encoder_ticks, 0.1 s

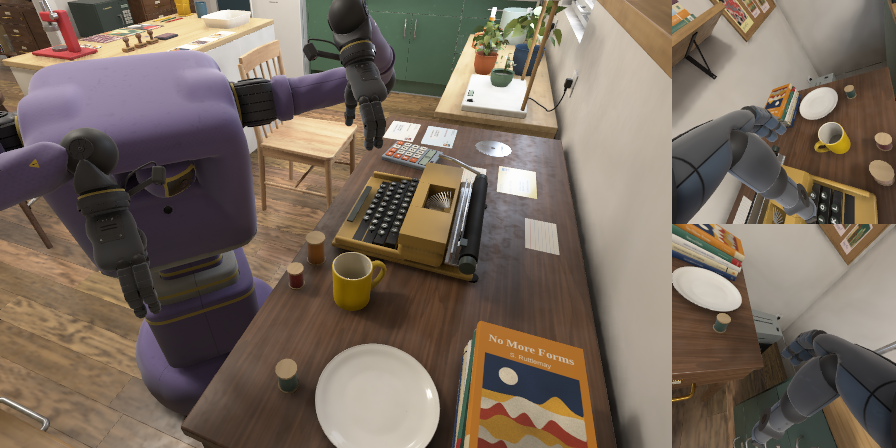R joints 111 21 -81 111 63 -98 87, 534 -35 942, 0 0 -100, 100 0 0, 83, tips 17 -11 104, 26 92 107, 7 92 107. L joints 125 85 -64 125 94 -99 40, 423 386 1065, 0 0 -100, -100 0 0, 83, tips 17 11 104, 26 -92 107, 7 -92 107. Torso joints 185. Camera 1016 72 1372, -72 32 -62, 41 91 0
3309,2282,1129,3315,2760,933,3032,83,17,-11,104,26,92,107,7,92,107,3469,3014,1318,3473,3120,927,2507,83,17,11,104,26,-92,107,7,-92,107,185

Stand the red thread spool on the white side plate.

3309,2281,1129,3314,2760,933,3032,83,17,-11,104,26,92,107,7,92,107,3470,3014,1318,3473,3122,926,2507,83,17,10,104,26,-91,107,7,-91,107,185
